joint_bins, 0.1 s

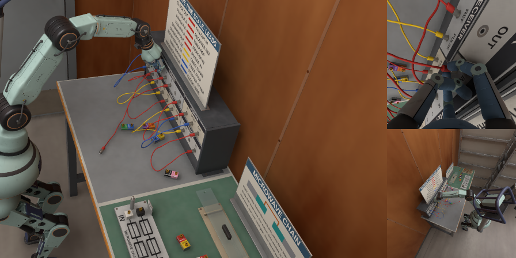R joints -17 21 76 -14 49 24, 617 149 198, 45 -1 -89, 89 -1 45, 18, tips 0 27 100, 11 -7 139, -11 -5 139. Torso joints 218. Base. Camera -18 -1400 1418, 36 64 -68, 92 -36 16

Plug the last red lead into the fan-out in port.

128 129 127 128 129 128 6 128 127 126 128 128 128 128 128 128 128 128 128 128
